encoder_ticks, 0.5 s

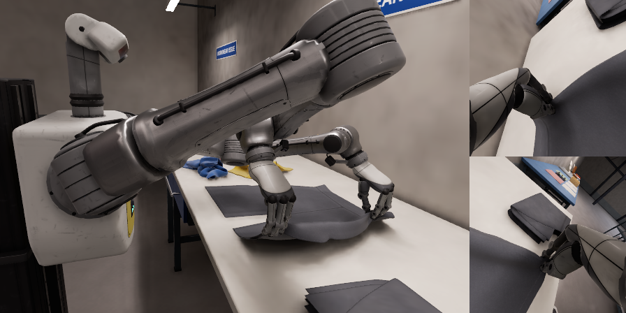R joints 114 53 -103 122 -77 100 -10, 428 -191 925, 0 1 -100, 4 -100 -1, 0, tips 16 38 135, 26 53 135, 2 52 136, -11 51 131. L joints 79 13 -49 61 66 -67 -12, 787 -110 879, 12 5 -99, -42 91 0, 0, tips 17 -40 136, 24 -56 136, 7 -55 137, -11 -52 132. Torso joints 574. Base. Camera 145 -688 1227, 33 91 -24, 94 -33 3
3347,2653,874,3432,1175,3191,1935,0,16,38,135,26,53,135,2,52,136,-11,51,131,2944,2197,1494,2744,2801,1288,1915,0,17,-40,136,24,-56,136,7,-55,137,-11,-52,132,574,0,0,2048

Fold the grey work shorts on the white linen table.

3463,2617,851,3378,1277,3192,1890,0,20,70,121,20,36,128,5,42,130,-11,52,132,2952,2227,1530,2759,2862,1264,1853,0,19,-59,129,23,-47,132,6,-47,133,-11,-52,132,574,0,0,2048
